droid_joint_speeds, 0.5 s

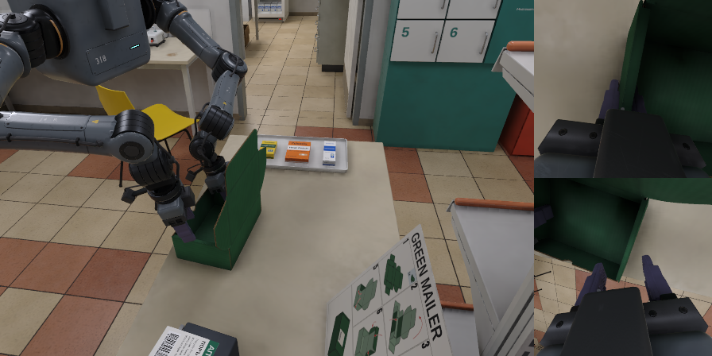R joints 73 58 -85 97 -71 0 91, 492 -293 133, 5 25 -97, 59 -79 -17, 56. L joints 56 1 -85 73 -74 -55 160, 474 -56 21, 38 5 -92, 14 -99 0, 15. Torso joints 489. Base. Camera 963 -779 722, -38 72 -58, 90 44 -3

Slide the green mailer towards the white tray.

[0.00, -0.01, 0.00, -0.02, 0.00, 0.00, -0.01, 0.40, -0.05, 0.03, 0.17, 0.02, -0.04, -0.07, -0.12, 1.00, 0.003, 0.000, 0.000, 0.000]
